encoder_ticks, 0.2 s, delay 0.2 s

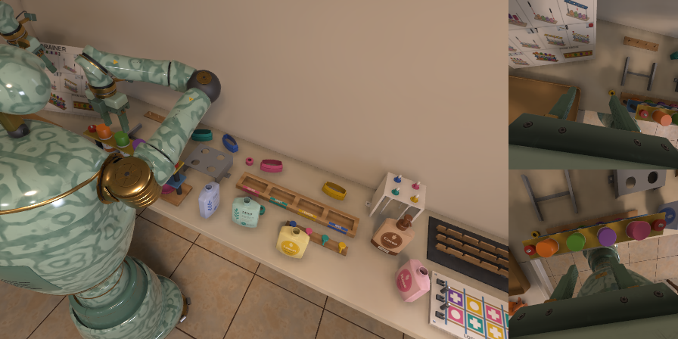R joints 115 21 -80 120 -106 117 76, 315 -40 290, 0 0 -100, -22 -97 0, 58. L joints 140 58 -115 100 -103 99 -9, 504 318 333, 28 -9 -95, -29 -96 0, 62. Torso joints 341. Base. Camera -314 -554 902, 67 7 -74, 18 -98 8
3358,2285,1138,3414,845,3376,2909,58,3636,2713,740,3191,871,3173,1951,62,341,0,0,2048

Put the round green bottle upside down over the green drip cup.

done
